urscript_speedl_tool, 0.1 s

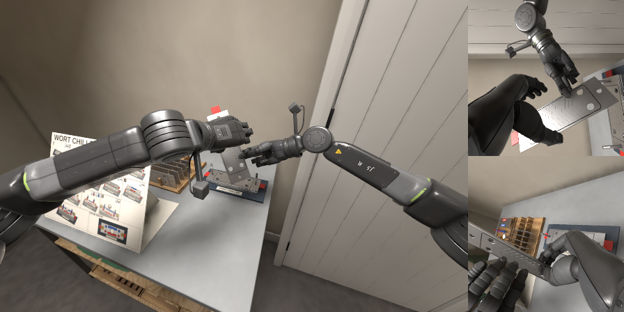R 25 267 431, -96 24 -17, -3 51 86, 0, tips 15 40 124, 24 52 125, 7 53 125, -10 43 56, -22 42 51. L -13 213 406, -4 60 80, -95 23 -23, 84, tips 15 3 124, 21 -96 126, 4 -96 125, -13 -97 122, -28 -97 106. Base. Head 1 18. Camera 476, 0 53 85, 100 0 0

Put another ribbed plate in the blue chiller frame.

speedl(in_tool([0.000, 0.000, 0.000, 0.00, 0.00, 0.00]), a=5) # right
rq_move(255) # right
set_thumb([0.000, 0.000, 0.000]) # right
set_index([0.000, 0.000, 0.000]) # right
set_middle([0.000, 0.000, 0.000]) # right
set_ring([0.000, 0.000, 0.000]) # right
set_little([0.000, 0.000, 0.000]) # right
speedl(in_tool([0.015, 0.002, 0.061, -0.01, -0.19, -0.06]), a=5) # left
rq_move(32) # left
set_thumb([0.000, 0.000, 0.000]) # left
set_index([0.000, 0.000, 0.000]) # left
set_middle([0.000, 0.000, 0.000]) # left
set_ring([0.000, 0.000, 0.000]) # left
set_little([0.000, 0.000, 0.000]) # left
set_base([0.000, 0.000, 0.00])
set_head([0.00, 0.00])
